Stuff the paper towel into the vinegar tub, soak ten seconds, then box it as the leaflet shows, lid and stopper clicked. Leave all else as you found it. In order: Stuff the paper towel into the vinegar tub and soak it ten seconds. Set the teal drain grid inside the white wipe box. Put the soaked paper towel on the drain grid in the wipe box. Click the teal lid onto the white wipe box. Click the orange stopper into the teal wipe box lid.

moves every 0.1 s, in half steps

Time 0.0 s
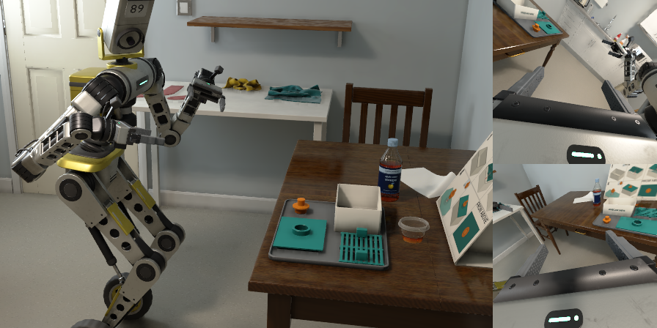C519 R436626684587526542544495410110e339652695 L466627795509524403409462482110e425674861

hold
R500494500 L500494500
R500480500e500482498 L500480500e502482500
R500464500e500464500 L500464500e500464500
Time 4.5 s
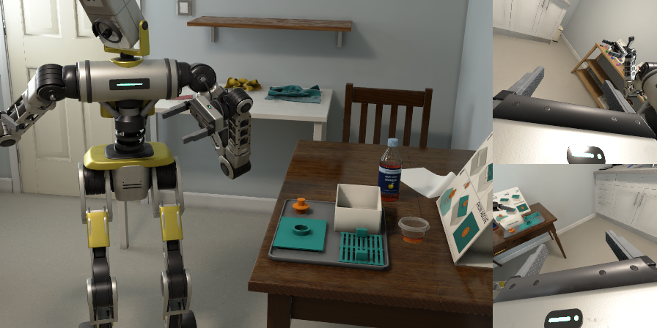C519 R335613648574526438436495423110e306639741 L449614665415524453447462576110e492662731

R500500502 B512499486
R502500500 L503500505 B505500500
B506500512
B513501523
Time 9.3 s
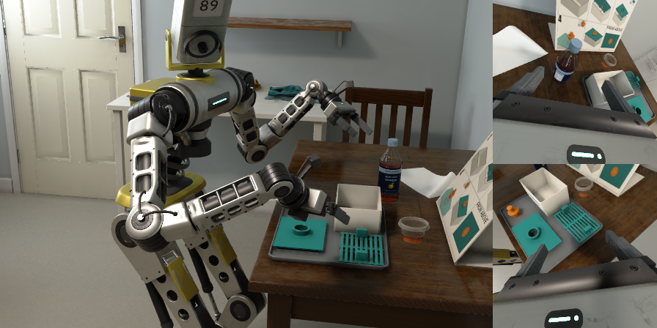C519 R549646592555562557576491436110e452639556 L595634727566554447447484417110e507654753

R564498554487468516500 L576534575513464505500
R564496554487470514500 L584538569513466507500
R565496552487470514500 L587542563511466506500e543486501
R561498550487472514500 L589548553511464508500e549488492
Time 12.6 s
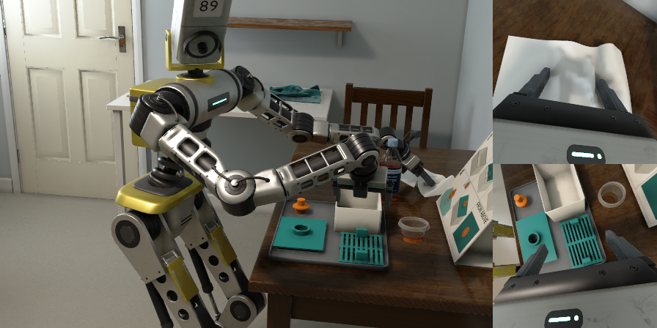C519 R573645612517579559596500472110e496624571 L655681753570570514520500402090e545635746

L500506500500500502490
L498506500500500502490
L498506500500500502490
L498506500500500502490
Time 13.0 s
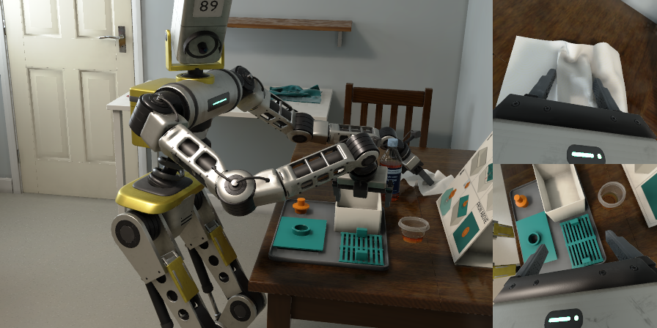C519 R573645612517579559596500472110e496624571 L655681753570570514520500402070e545634746

L498506500500500502490
L498506500500500502490
L498506500500500502490
L498506500500500502490
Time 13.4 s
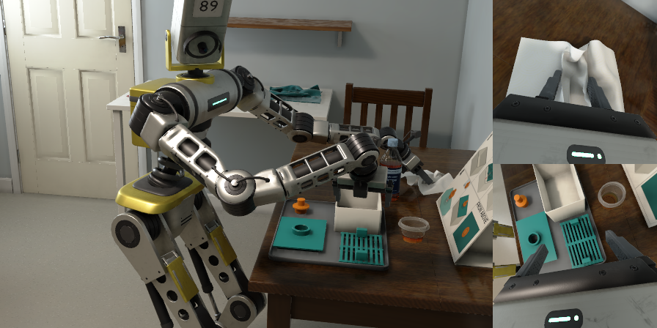C519 R573645612517579559596500472110e496624571 L655681753570570514520500402051e545634746

L498506500500500502490
L498506500500500502490
L498506500500500502490
L498506500500500502490
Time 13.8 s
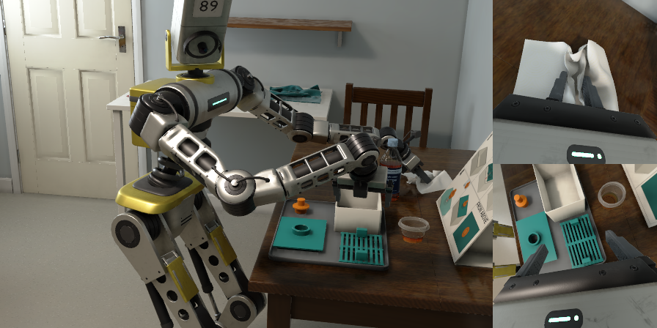C519 R573645612517579559596500472110e496624571 L655681753570570514520500402031e545634746

L498506500500500502490
L498506500500500502490
L498506500500500502490
L498506500500500500494
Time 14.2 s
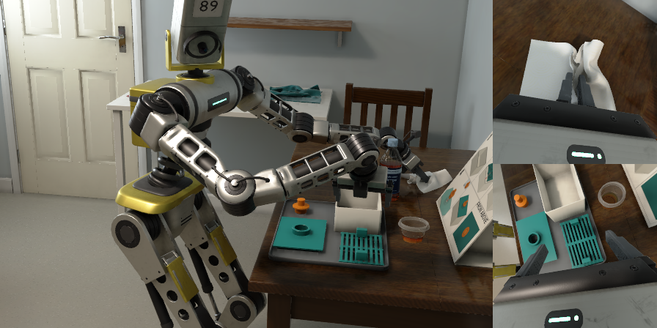C519 R573645612517579559596500472110e496624571 L655681753570570514520500402011e545634746

L498506500502500500494
hold
L498506500500500502500
hold
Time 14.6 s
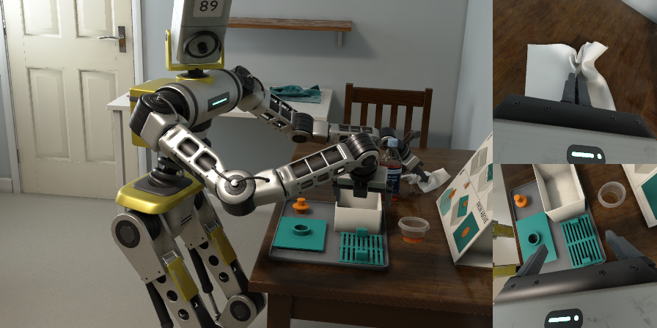C519 R573645612517579559596500472110e496624571 L655681753570570514520500402003e545635746

hold
hold
hold
hold
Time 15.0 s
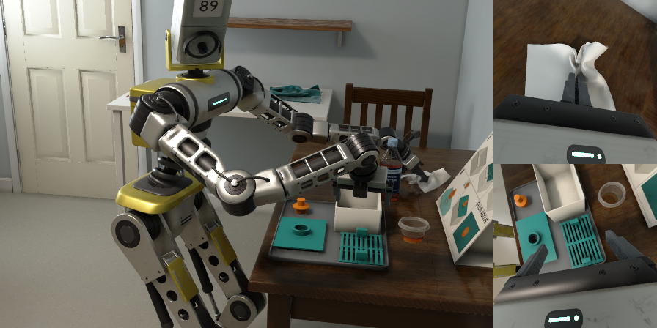C519 R573645612517579559596500472110e496624571 L655681753570570514520500402003e545635746

hold
hold
hold
hold
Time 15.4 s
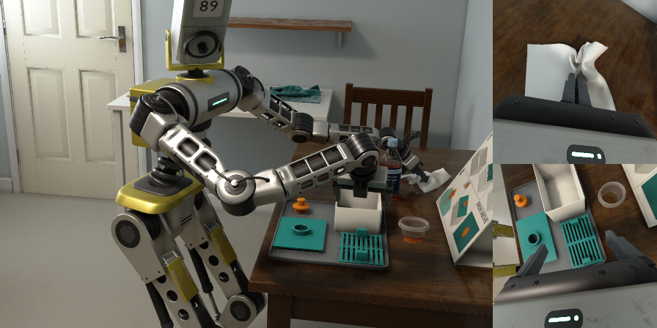C519 R573645612517579559596500472110e496624571 L655681753570570514520500402003e545635747

hold
hold
hold
hold
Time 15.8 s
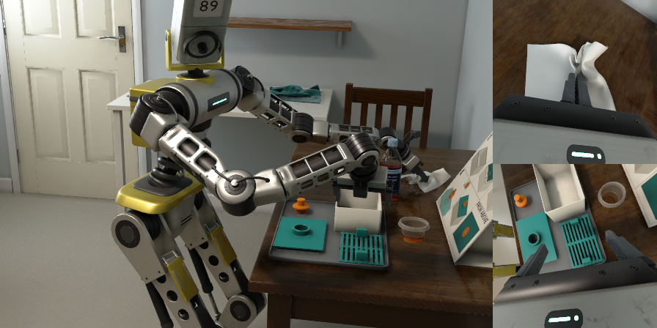C519 R573645612517579559596500472110e496624571 L655681753570570514520500402003e545635747

hold
hold
hold
hold
